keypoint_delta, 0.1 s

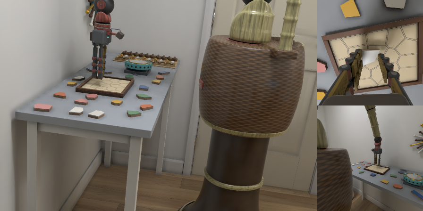R -208 390 1606, 0 100 0, 26 0 96, 36. Base. Camera 457, 3 30 95, 99 -10 0

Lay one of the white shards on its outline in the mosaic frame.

R497500523486500512512499490 B500500500
